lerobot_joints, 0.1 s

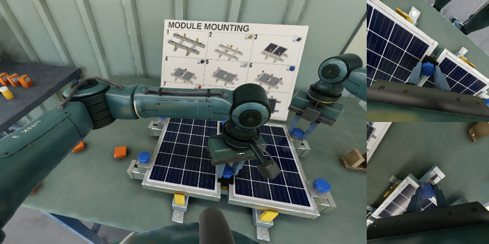R joints 75 46 -71 82 79 -98 -114, 531 -293 123, -1 -1 -100, -55 -84 1, 30. L joints 80 5 -84 99 81 -97 113, 356 -64 123, 0 1 -100, -32 95 1, 32. Torso joints 395. Base. Head 8 43. Camera 111 12 509, 72 11 -68, 15 -99 0
{"right_j1.pos": 75.3, "right_j2.pos": 46.0, "right_j3.pos": -70.7, "right_j4.pos": 81.6, "right_j5.pos": 78.7, "right_j6.pos": -97.6, "right_j7.pos": -113.5, "right_grip.pos": 28, "left_j1.pos": 80.5, "left_j2.pos": 4.6, "left_j3.pos": -84.4, "left_j4.pos": 99.3, "left_j5.pos": 81.4, "left_j6.pos": -96.5, "left_j7.pos": 112.5, "left_grip.pos": 29, "t1.pos": 395.5, "forward.pos": 0.0, "left.pos": 0.0, "turn_left.pos": 0.0, "pan.pos": 8.5, "tilt.pos": 42.9}

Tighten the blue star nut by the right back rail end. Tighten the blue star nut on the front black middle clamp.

{"right_j1.pos": 73.9, "right_j2.pos": 45.2, "right_j3.pos": -68.4, "right_j4.pos": 81.5, "right_j5.pos": 77.3, "right_j6.pos": -98.9, "right_j7.pos": -82.2, "right_grip.pos": 1, "left_j1.pos": 81.4, "left_j2.pos": 4.5, "left_j3.pos": -85.4, "left_j4.pos": 99.2, "left_j5.pos": 82.0, "left_j6.pos": -95.5, "left_j7.pos": 81.1, "left_grip.pos": 1, "t1.pos": 395.4, "forward.pos": 0.1, "left.pos": 0.0, "turn_left.pos": 0.0, "pan.pos": 8.5, "tilt.pos": 42.9}
